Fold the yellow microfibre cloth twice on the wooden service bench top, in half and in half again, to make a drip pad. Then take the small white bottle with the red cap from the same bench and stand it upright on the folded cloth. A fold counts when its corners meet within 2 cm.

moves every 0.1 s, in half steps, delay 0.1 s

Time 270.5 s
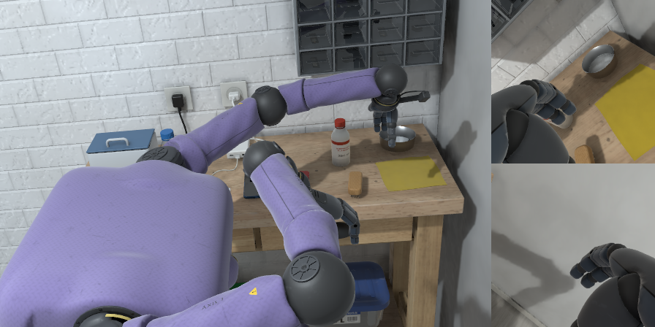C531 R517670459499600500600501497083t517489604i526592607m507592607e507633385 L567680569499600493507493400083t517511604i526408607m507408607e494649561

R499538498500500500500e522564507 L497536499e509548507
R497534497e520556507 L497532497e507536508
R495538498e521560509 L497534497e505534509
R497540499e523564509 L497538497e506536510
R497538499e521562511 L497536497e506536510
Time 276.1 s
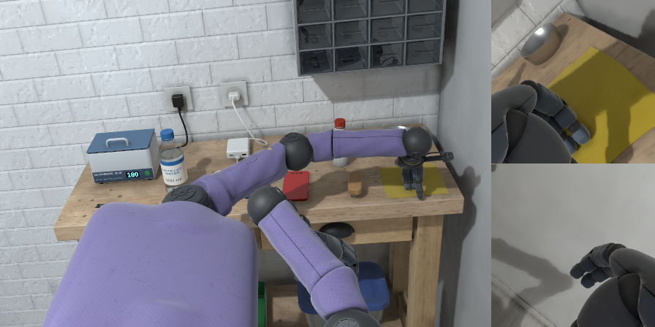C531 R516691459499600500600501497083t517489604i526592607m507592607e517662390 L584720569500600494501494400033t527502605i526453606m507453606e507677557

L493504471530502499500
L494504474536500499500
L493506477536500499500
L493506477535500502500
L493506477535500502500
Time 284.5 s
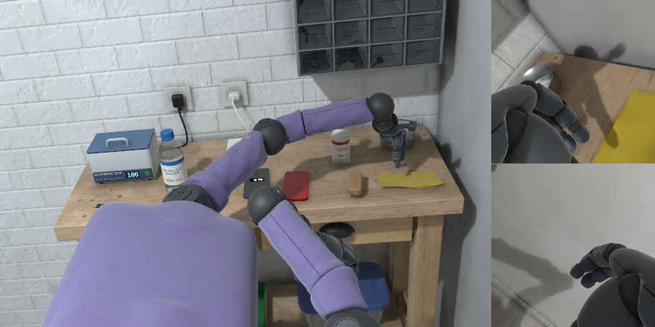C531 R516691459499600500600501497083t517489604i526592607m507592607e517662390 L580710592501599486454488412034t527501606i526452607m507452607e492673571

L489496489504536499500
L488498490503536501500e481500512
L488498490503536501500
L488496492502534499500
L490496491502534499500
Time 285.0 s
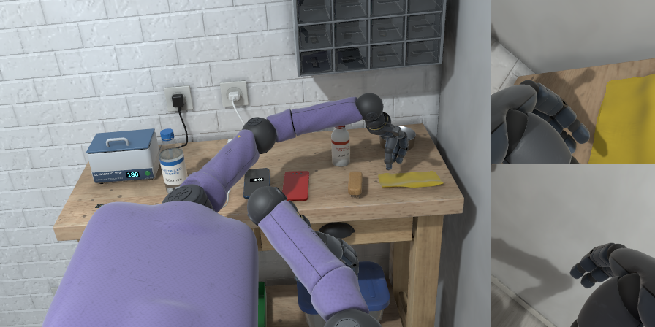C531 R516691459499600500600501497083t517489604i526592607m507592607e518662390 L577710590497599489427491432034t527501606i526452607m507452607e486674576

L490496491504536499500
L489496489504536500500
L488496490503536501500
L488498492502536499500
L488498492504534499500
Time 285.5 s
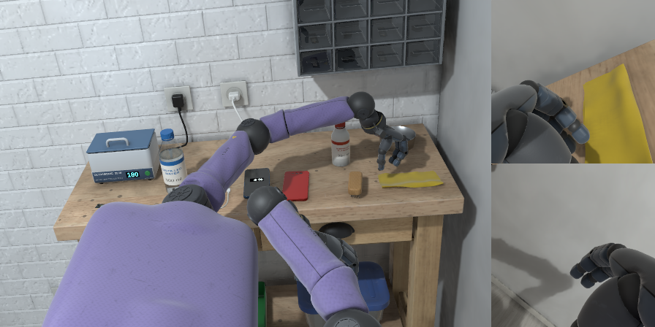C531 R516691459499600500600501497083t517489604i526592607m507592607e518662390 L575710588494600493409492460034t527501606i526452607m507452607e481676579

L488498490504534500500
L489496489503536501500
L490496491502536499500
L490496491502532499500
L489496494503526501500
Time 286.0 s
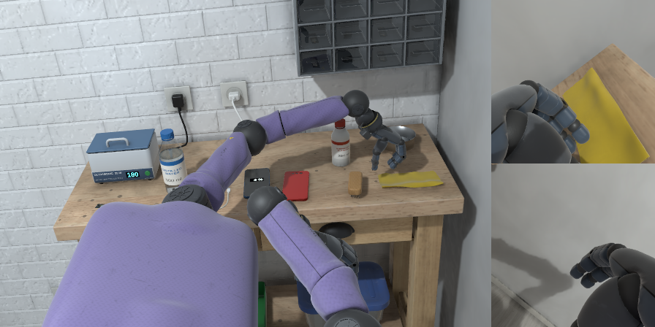C531 R516691459499600500600501497083t517489604i526592607m507592607e518662390 L573710586493600498401493492034t527501606i526452607m507452607e479677580

L493496494502514499500
hold
L497496497500502500500
hold
hold
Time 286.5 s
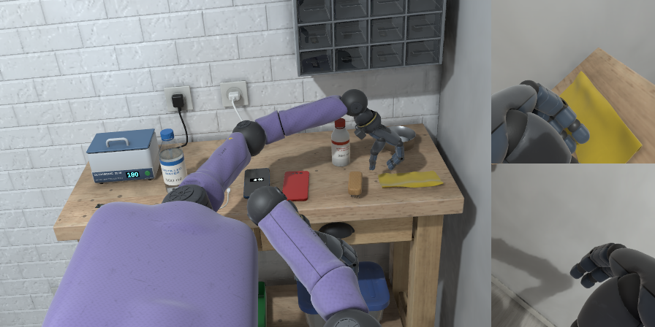C531 R516691459499600500600501497083t517489604i526592607m507592607e518662390 L572710586493600500400493501034t527501606i526452607m507452607e479677580

L499514498
L499530496e502502499
L497538497
L497532499
L497526499
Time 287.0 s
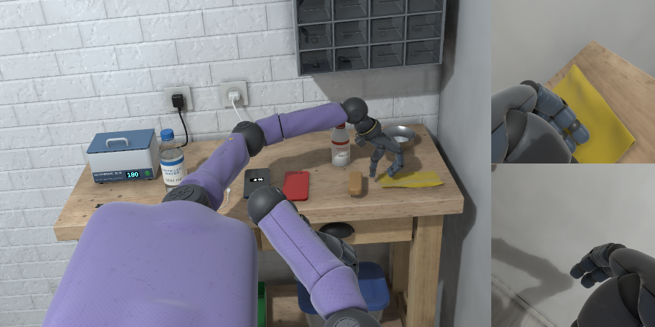C531 R516691459499600500600501497083t517489604i526592607m507592607e517662390 L572717586493600500400493502034t527501606i526452607m507452607e478678581

L499518496500498500500
L497506493500488500500
L495504487500476500500
L494504485500468500500
L494504483501464502500
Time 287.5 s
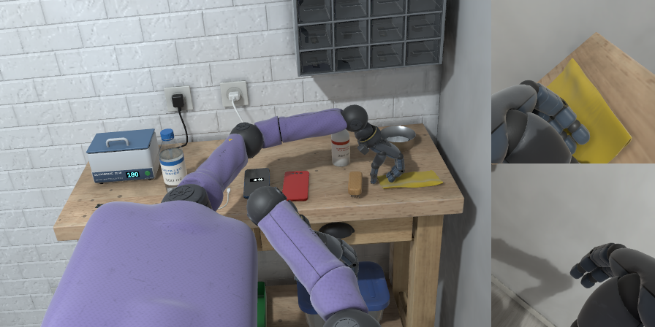C531 R516691459499600500600501497083t517489604i526592607m507592607e517662390 L572720584494600499401494490033t527501606i526453606m507453606e477679581

L495504482501462502500
L497504482499462503500
L497504482498464501500
L499504481500464500500
L500504483501464502500
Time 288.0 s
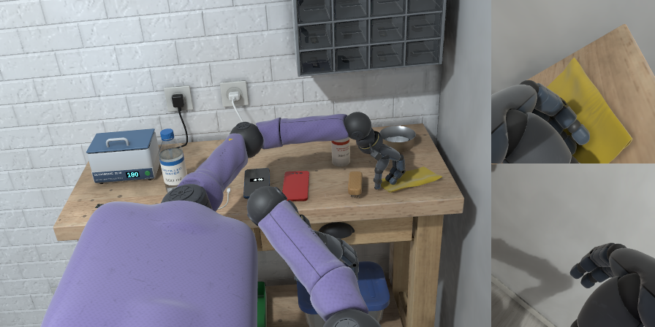C531 R516691459499600500600501497083t517489604i526592607m507592607e517662390 L572720580495600497410494457033t527502606i526453606m507453606e477679581

L500502483499464503500
L502502482498464501500
L504504481500464500500e530492484
L504504483500464500500e530490482
L504502483500462500500
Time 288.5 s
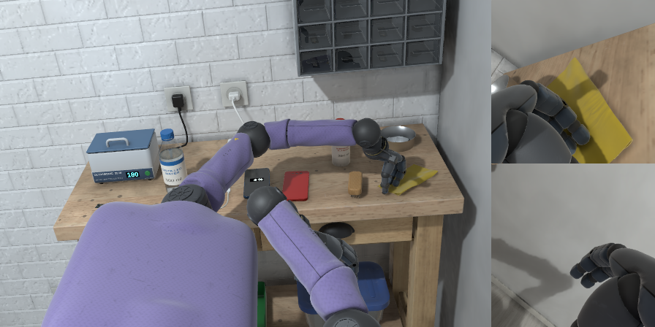C531 R516691459499600500600501497083t517489604i526592607m507592607e517662390 L573720577496600495429494430033t527502606i526453606m507453606e482678579

L505502485501462502500
L507504485499464503500
L507504485498464501500
L507502485500464500500
L510504486500464500500
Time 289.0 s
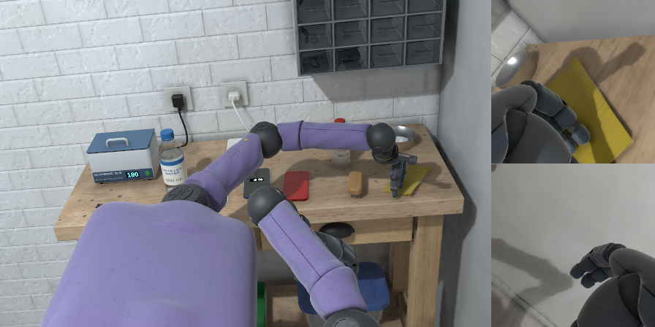C531 R516691459499600500600501497083t517489604i526592607m507592607e517662390 L575720573497600494456493410033t527502606i526453606m507453606e490676574

L510504486500462500500
L508502488500462500500
L510502488500464500500e540496463
L511504489498464501500e541498461
L511504489498464501500e541498456
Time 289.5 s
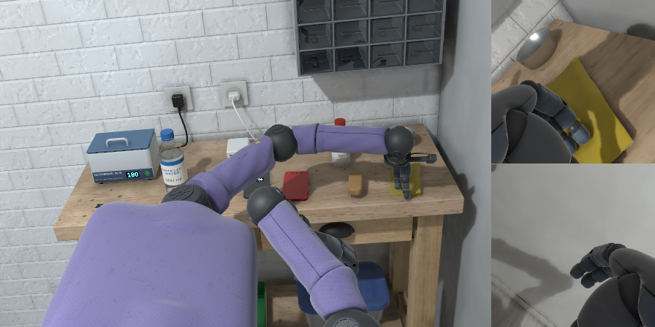C531 R516691459499600500600501497083t517489604i526592607m507592607e517662390 L578720571499600493489493401032t527502606i526453606m507453606e499675566

L512504491500464500500e542506454
L511504489502466499500e542508452
L507504478504480500500
L504504466509498501500
L500504466520506503500
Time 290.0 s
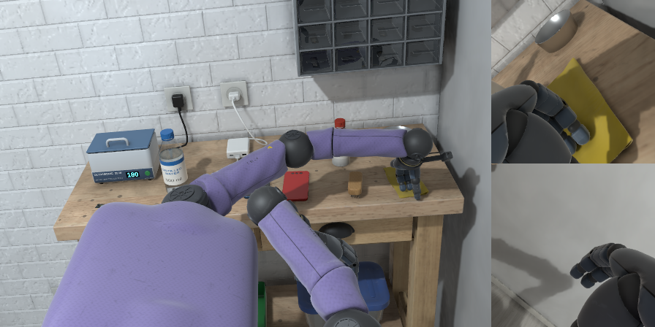C531 R516691459499600500600501497083t517489604i526592607m507592607e518662390 L582720568501600495514495401033t527502606i526453606m507453606e507675556

L497506471529506504500
L496506474536506504500
L497508475535506502500
L497508475535506502500
L498508477536506504500
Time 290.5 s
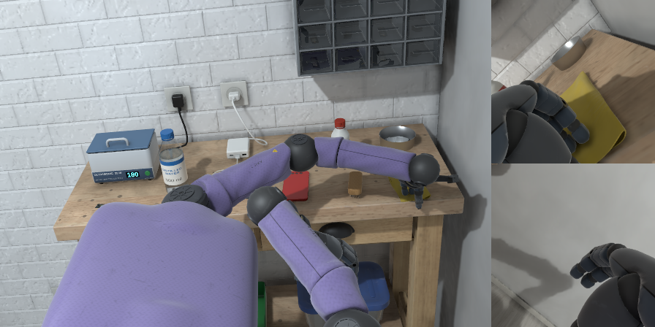C531 R516691459499600500600501497083t517489604i526592607m507592607e518662390 L582720562499597524508524403035t527502606i526451607m507451607e510676552

L498508477536506504500e518506468
L496508478535506502500
L495508476535508502500
L496508478534506500500
L497506480532506501500
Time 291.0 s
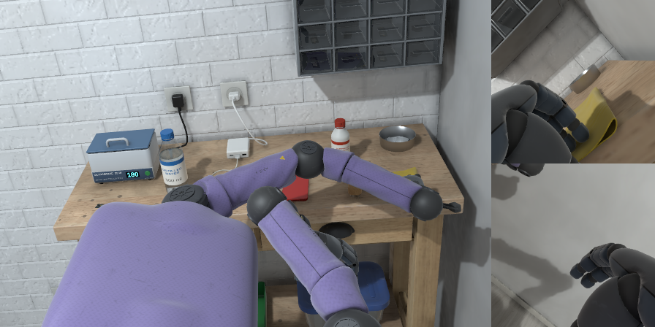C531 R516691459499600500600501497083t517489604i526592607m507592607e517662390 L581721558499584554501554416036t527502606i526450607m507450607e514677546

L496504484526504501500e515510471
L496504491515502501500e509504479
hold
L497500497
hold
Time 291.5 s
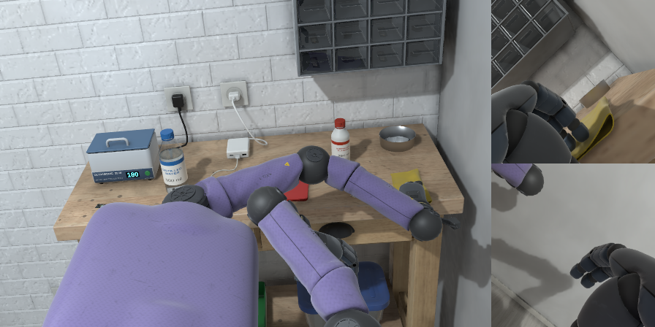C531 R516691459499600500600501497083t517489604i526592607m507592607e518662390 L581722556501574567500567426037t527502606i526449607m507449607e516678541

Lt500491500
Lt499478500
Lt498472500
Lt499476500
Lt500482499
hold
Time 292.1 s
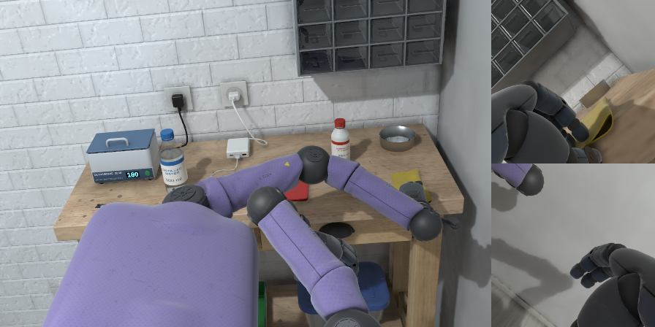C531 R516691459499600500600501497083t517489604i526592607m507592607e518662390 L581722556501574567500567426009t525474606i526449607m507449607e516678541

hold
hold
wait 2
L497488503491506493500
L495476508480512486500
L494472517472510487500
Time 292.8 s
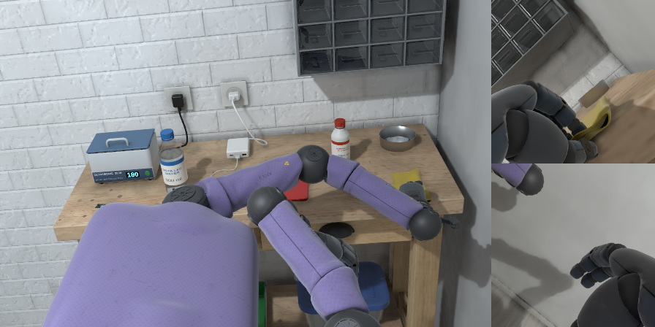C531 R516691459499600500600501497083t517489604i526592607m507592607e518662390 L581721556503576565499565424003t526468606i526450607m507450607e516677543

L497474520467506493500t500496498
L499478520464502496500t500497499
L499482520463500499500t500498499
L497486520464500501500
L497488520464500501500
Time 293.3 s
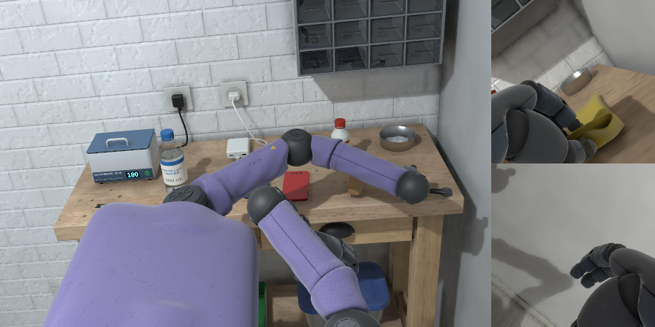C531 R516691459499600500600501497083t517489604i526592607m507592607e518662390 L581717561511592539499539408001t526467605i526451607m507451607e508673555

L498490518464502501500e482494520
L498492518464502501500e485494516
L498492522463500499500
L499496524464500501500
L499496526466500500500
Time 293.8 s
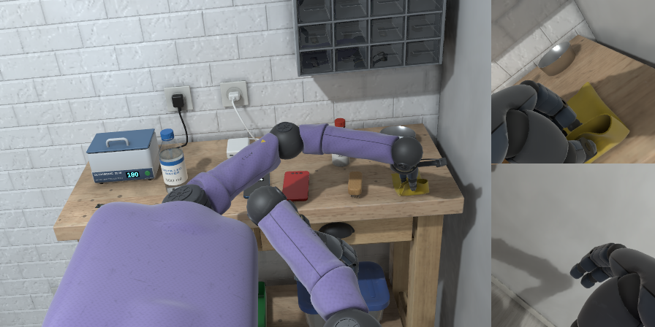C531 R516691459499600500600501497083t517489604i526592607m507592607e517662390 L581715566511599505498505400001t526467605i526451607m507451607e502672562

L498498529466500500500
L497500537466502500500
L499500543466502500500
L498500546472500500500
L498502546483502500500
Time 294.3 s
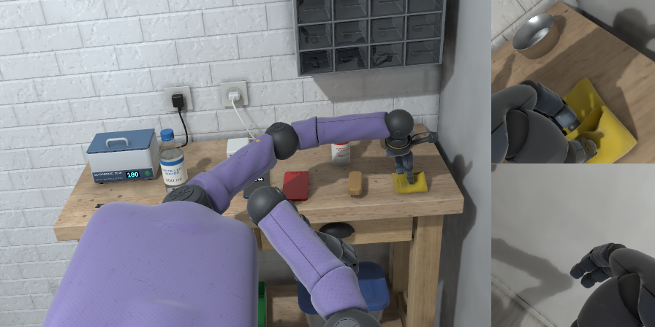C531 R516691459499600500600501497083t517489604i526592607m507592607e518662390 L582715575510596472498472404001t526467605i526451607m507451607e499674565

L499500541492502501500
L499500537
L499502532
L498502533
L497500531
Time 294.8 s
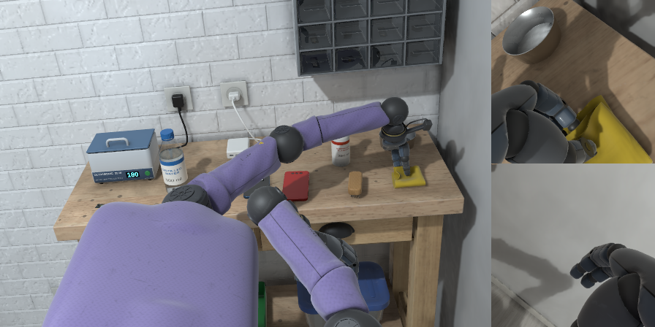C531 R516691459499600500600501497083t517489604i526592607m507592607e518662390 L582717586509593464497464407001t526467605i526451607m507451607e502675563

L497500527
L497500514
hold
L495496498
hold
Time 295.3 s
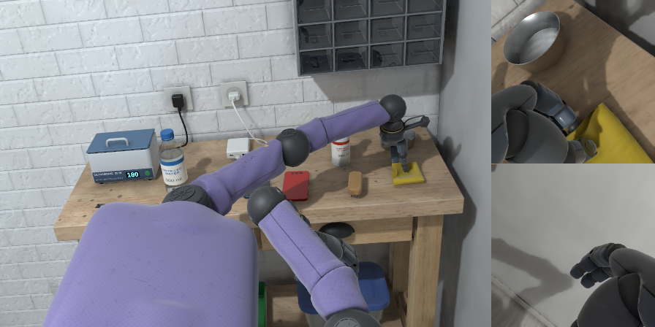C531 R516691459499600500600501497083t517489604i526592607m507592607e518662390 L583718592509593464497464407001t526467605i526451607m507451607e505675559

hold
L494496496499502498500
hold
L495494491500500500500
L495488482
L495490481
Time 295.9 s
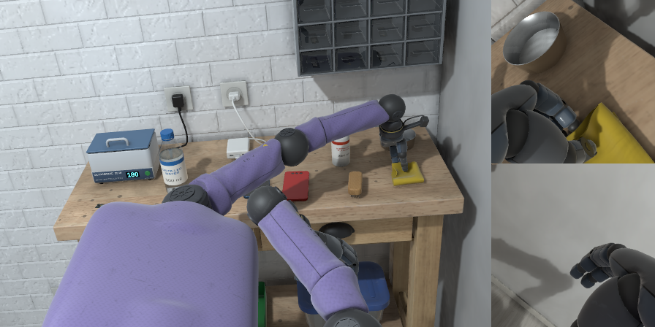C531 R516691459499600500600501497083t517489604i526592607m507592607e518662390 L583717592509593464496464407001t526467605i526451607m507451607e505675560

L493500488
hold
L497500497
hold
hold
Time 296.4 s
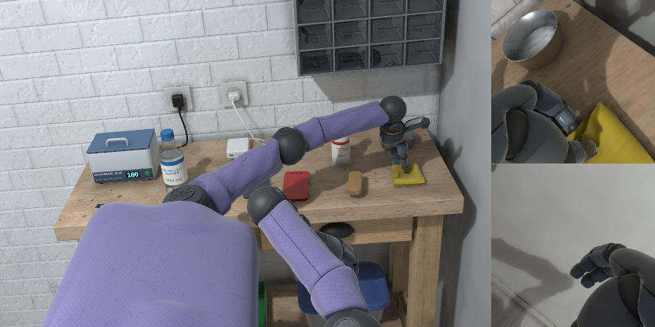C531 R516691459499600500600501497083t517489604i526592607m507592607e518662390 L582717590509593464497464407001t526467605i526451607m507451607e504675561

Lt500507501
Lt501520501
Lt501529501
Lt501528500
hold
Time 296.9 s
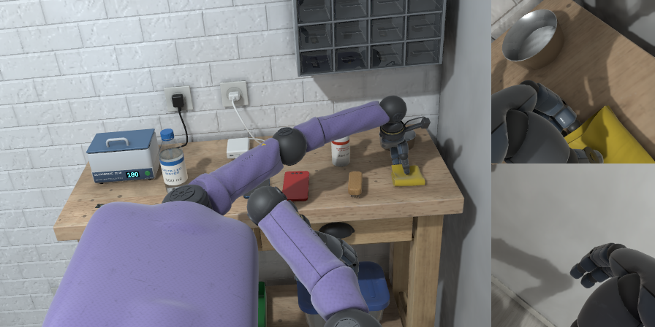C531 R516691459499600500600501497083t517489604i526592607m507592607e518662390 L583717590509593464497464407016t526484607i526452607m507452607e504675561

Lt500509499
Lt500503499
hold
hold
hold
L495494510508500499500t490489500i500488501m500488501
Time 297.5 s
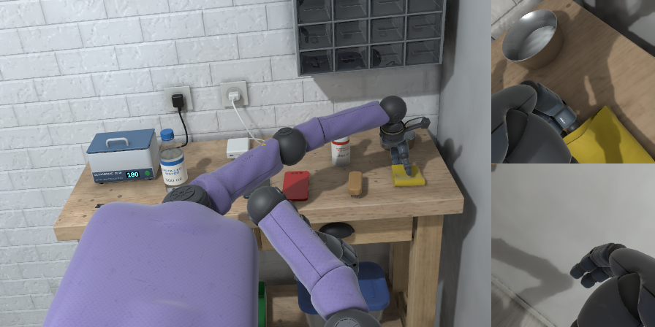C531 R516691459499600500600501497083t517489604i526592607m507592607e518662390 L583717590509593464497464407034t527501606i526452607m507452607e504675561

L497490525517500500500t490501500i500469500m500469500
L496476529523500500500t492511498i500460499m500460499
L496460523523500498500t497514498
L487440516521496494500t499509499e485472512
L476428509521492492500e469466525
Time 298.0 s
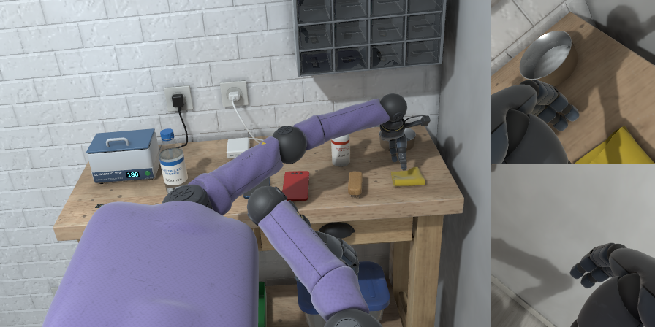C531 R516691459499600500600501497083t517489604i526592607m507592607e518662390 L583713596509597478496478403077t517507605i526414607m507414607e503674561

L460426509517486487500
L451432506513480482500
L445432506510476477500
L440430506512476476500
L438434506511476479500
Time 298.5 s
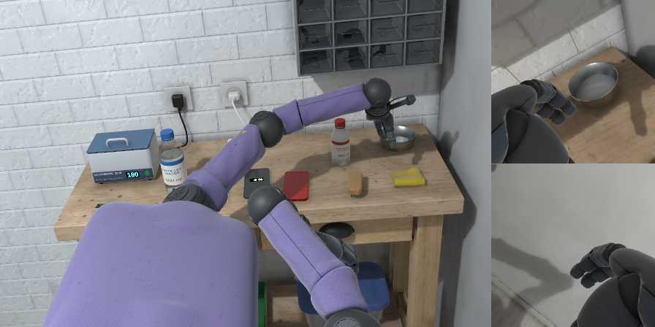C531 R516691459499600500600501497083t517489604i526592607m507592607e517662390 L573695599525597495509492401083t517510604i526409606m507409606e489667573

L440442506511478479500
L435454510510478477500
L430464514510476477500
L427476515511476479500
L424486518511476479500
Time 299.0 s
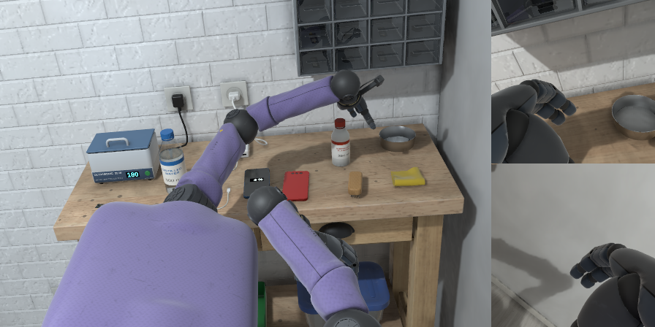C531 R516691459499600500600501497083t517489604i526592607m507592607e517662390 L557681603545589513530499405083t517510604i526409606m507409606e473669582

L421494522511478479500
L421498522509478479500
L435498516508482482500
L453498512506486487500
L474498506504492494500
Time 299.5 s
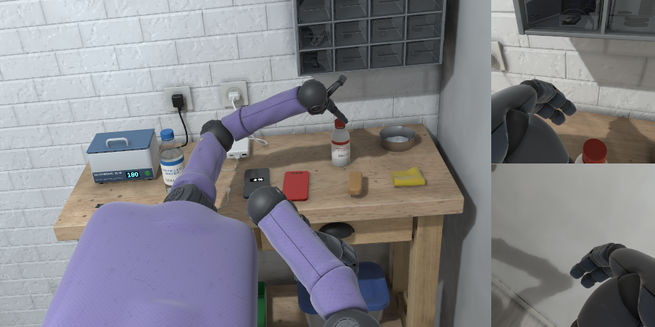C531 R516691459499600500600501497083t517489604i526592607m507592607e517662390 L537680609557576531549500413083t517510604i526409606m507409606e456678587

L489498500
hold
hold
L503512501t500493501i500506500m500506500
L508528505t500491501
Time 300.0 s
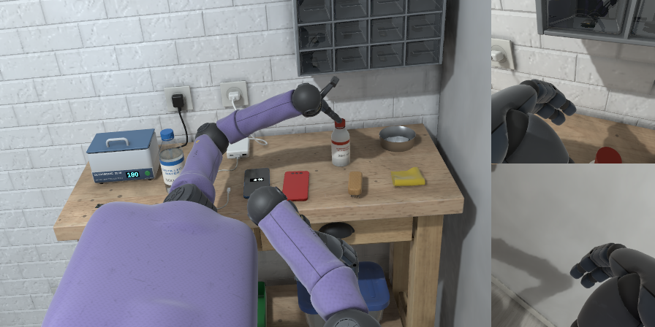C531 R516691459499600500600501497083t517489604i526592607m507592607e518662390 L534680610557574535552500414083t517510604i526409606m507409606e454680588

L512536508t500493501i500506500m500506500
L513536506t500496501i500503501m500502501
L511536506t500488501i500509501m500506501
L511536506t500496500i500504500m500502500
L511536506t500490501i500508500m500504500
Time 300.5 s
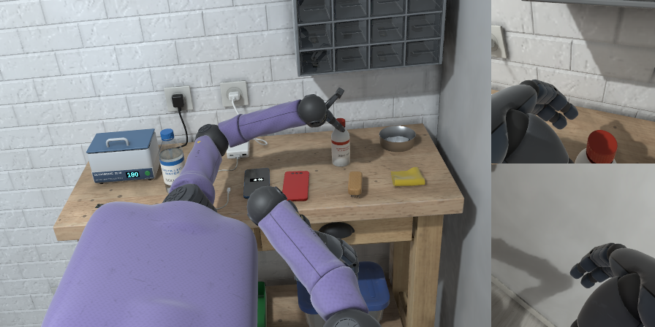C531 R516691459499600500600501497083t517489604i526592607m507592607e517662390 L538690612557574535552500414066t517499606i526417607m507417607e454681588

L512536504t500506499i500498499m500498499
L513536506i500498500m500498500
L511536506
L510534505
L510528503
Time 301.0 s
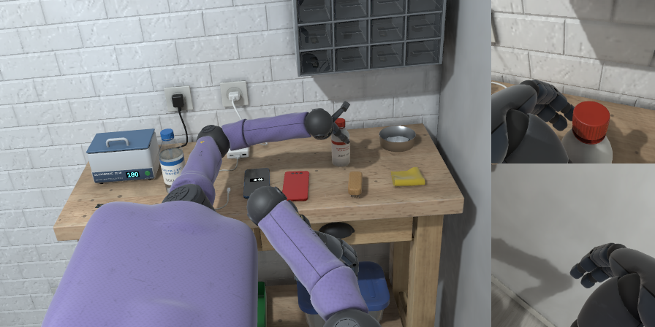C531 R516691459499600500600501497083t517489604i526592607m507592607e517662390 L541701615557574535552500414066t517500606i526419607m507419607e454682588

L505514502
L500502500
hold
hold
Lt500495500i500505500m500505500
hold
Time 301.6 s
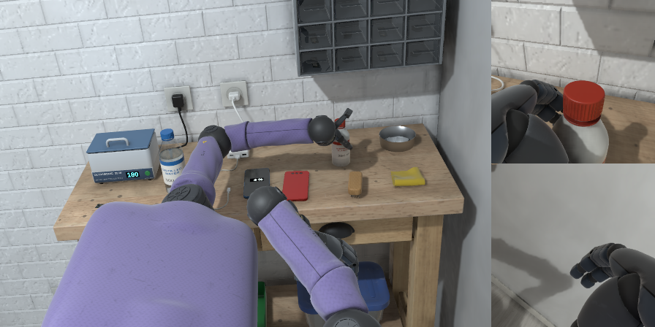C531 R516691459499600500600501497083t517489604i526592607m507592607e517662390 L543705615557574534552500414067t517501606i526418607m507418607e455682588

Lt500495500
Lt500495500i500505500m500505500
Lt500495500i500505500m500505500
Lt500495500i500505500m500505500
Lt500495500i500505500m500505500
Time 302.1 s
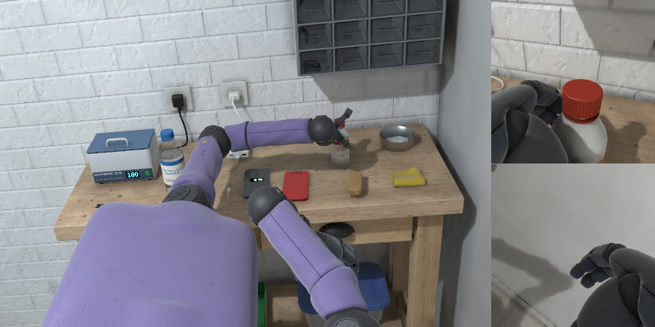C531 R516691459499600500600501497083t517489604i526592607m507592607e517662390 L543705615557574534552500414052t517494606i526426607m507426607e455682588

Lt500495500i500505500m500505500
Lt500501500i500505500m500501500
Lt500501500i500505500m500499500
Li500505500
Li500505500
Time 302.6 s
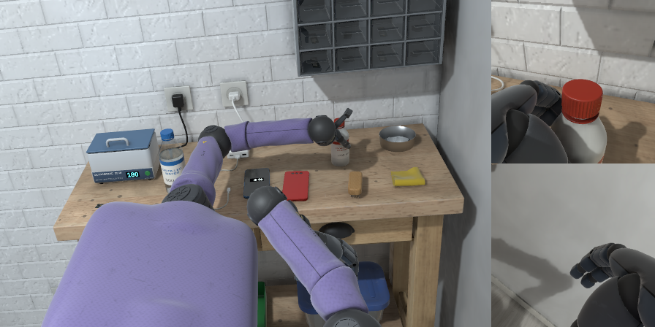C531 R516691459499600500600501497083t517489604i526592607m507592607e517662390 L543705615557574534552500414048t517494606i526430607m507430607e455682588

Li500506500
hold
hold
hold
Lt500495500i500503499m500502499
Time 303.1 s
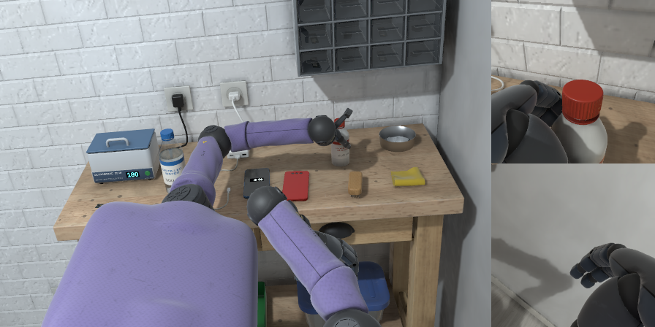C531 R516691459499600500600501497083t517489604i526592607m507592607e517662390 L543705615557574534552500414047t517494605i526431607m507431607e455682588

Lt501488500i500508498m500505499
Lt501481498i500512497m500507498
Lt501481498i500512497
Lt500481498i500513497m500507499
hold
